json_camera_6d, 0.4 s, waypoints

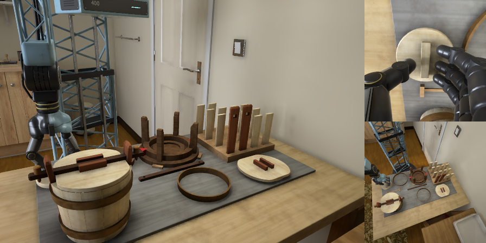R -396 133 802, -4 94 34, 88 -13 46, 33, tips 0 -29 176, 30 27 178, 0 27 178, -30 27 178. Base. Camera 471, 3 -94 -34
{"arm": {"position": [-0.396, 0.133, 0.802], "rotation": [-0.481, -0.317, 0.817, 0.876, -0.135, 0.463], "gripper": 0.033, "thumb": [0.000, -0.029, 0.176], "index": [0.030, 0.027, 0.178], "middle": [0.000, 0.027, 0.178], "ring": [-0.030, 0.027, 0.178]}, "base": [0.000, 0.000, 0.000]}

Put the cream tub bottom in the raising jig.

{"arm": {"position": [-0.397, 0.148, 0.806], "rotation": [-0.485, -0.312, 0.817, 0.874, -0.132, 0.468], "gripper": 0.034, "thumb": [0.000, -0.030, 0.176], "index": [0.030, 0.028, 0.178], "middle": [0.000, 0.028, 0.178], "ring": [-0.030, 0.028, 0.178]}, "base": [0.000, 0.000, 0.000]}
